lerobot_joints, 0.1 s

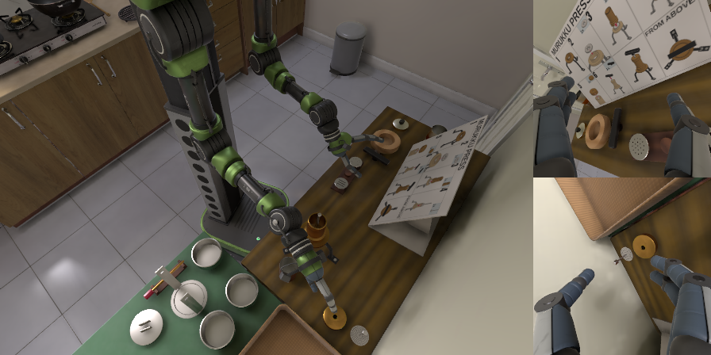R joints 26 -5 97 -43 -17 -128, 561 -483 1039, 56 -32 -76, -54 55 -63, 78, tips 0 -48 146, 12 47 147, -12 47 147. L joints -30 -8 101 0 -49 63, 558 38 1034, 93 13 -36, -18 -69 -70, 126, tips 0 74 145, 12 -73 147, -12 -73 147. Torso joints 823. Base. Camera 516 -705 1901, -25 50 -83, 91 41 -3
{"right_j1.pos": 25.6, "right_j2.pos": -4.7, "right_j3.pos": 97.2, "right_j4.pos": -43.3, "right_j5.pos": -17.3, "right_j6.pos": -128.1, "right_grip.pos": 62, "right_thumb_x.pos": 0.0, "right_thumb_y.pos": -48.3, "right_thumb_z.pos": 145.7, "right_index_x.pos": 11.5, "right_index_y.pos": 47.2, "right_index_z.pos": 146.7, "right_middle_x.pos": -11.5, "right_middle_y.pos": 47.2, "right_middle_z.pos": 146.7, "left_j1.pos": -29.8, "left_j2.pos": -8.4, "left_j3.pos": 100.6, "left_j4.pos": 0.4, "left_j5.pos": -48.6, "left_j6.pos": 62.9, "left_grip.pos": 100, "left_thumb_x.pos": 0.0, "left_thumb_y.pos": 74.0, "left_thumb_z.pos": 145.2, "left_index_x.pos": 11.5, "left_index_y.pos": -72.5, "left_index_z.pos": 146.6, "left_middle_x.pos": -11.5, "left_middle_y.pos": -72.8, "left_middle_z.pos": 146.5, "t1.pos": 822.8, "forward.pos": 0.0, "left.pos": 0.0, "turn_left.pos": 0.0}

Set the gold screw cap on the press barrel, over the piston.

{"right_j1.pos": 23.2, "right_j2.pos": 8.5, "right_j3.pos": 81.7, "right_j4.pos": -31.7, "right_j5.pos": -34.5, "right_j6.pos": -138.2, "right_grip.pos": 62, "right_thumb_x.pos": 0.0, "right_thumb_y.pos": -48.1, "right_thumb_z.pos": 145.7, "right_index_x.pos": 11.5, "right_index_y.pos": 47.6, "right_index_z.pos": 146.7, "right_middle_x.pos": -11.5, "right_middle_y.pos": 47.6, "right_middle_z.pos": 146.7, "left_j1.pos": -25.1, "left_j2.pos": -4.4, "left_j3.pos": 97.7, "left_j4.pos": 2.7, "left_j5.pos": -49.9, "left_j6.pos": 89.7, "left_grip.pos": 100, "left_thumb_x.pos": 0.0, "left_thumb_y.pos": 73.9, "left_thumb_z.pos": 145.2, "left_index_x.pos": 11.5, "left_index_y.pos": -72.4, "left_index_z.pos": 146.9, "left_middle_x.pos": -11.5, "left_middle_y.pos": -72.3, "left_middle_z.pos": 146.4, "t1.pos": 822.8, "forward.pos": 0.0, "left.pos": 0.0, "turn_left.pos": 0.0}
